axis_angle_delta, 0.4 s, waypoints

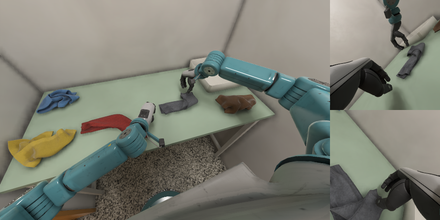R 568 -319 868, 0 0 -100, 100 9 0, 30, tips 15 25 124, 21 69 125, 4 69 125. L 481 -94 857, 44 -24 -87, -76 42 -50, 8, tips 15 -35 124, 21 -58 125, 4 -58 125. Base. Head -22 52. Camera 158 -28 1304, 57 -23 -79, -38 -93 0

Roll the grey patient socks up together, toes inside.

right position: -1.2 -3.2 1.7; rotation: 0.08 -0.66 0.75 8.6; gripper: 3.0; thumb: 0.0 0.0 0.0; index: 0.0 0.1 0.0; middle: 0.0 0.0 0.0
left position: 1.9 -3.8 0.2; rotation: 0.32 0.43 -0.85 26.1; gripper: 2.9; thumb: 0.0 1.1 0.0; index: 0.0 -1.1 0.0; middle: 0.0 -1.1 0.0
base: 0.0 0.0 0.0
head: 0.2 0.0
